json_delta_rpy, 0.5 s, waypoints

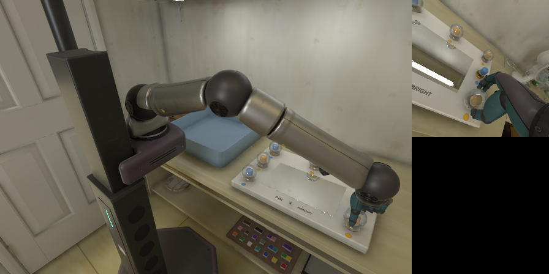R 291 -618 78, 0 0 -100, 100 -8 0, 47, tips 14 15 124, 23 77 126, 6 77 125, -10 43 56, -22 42 51. Base. Camera -302 -609 606, 63 60 -49, 66 -75 -5

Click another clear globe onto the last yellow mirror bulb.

{"arm": {"position": {"x": -0.7, "y": -0.2, "z": -19.7}, "grip": 0.33, "thumb": {"thumb_x": 3.0, "thumb_y": 41.9, "thumb_z": -14.0}, "index": {"index_x": -1.8, "index_y": -23.0, "index_z": -6.0}, "middle": {"middle_x": 0.0, "middle_y": -21.0, "middle_z": -6.0}, "ring": {"ring_x": -0.2, "ring_y": 0.0, "ring_z": -0.1}, "little": {"little_x": 0.4, "little_y": 0.0, "little_z": -0.1}}}
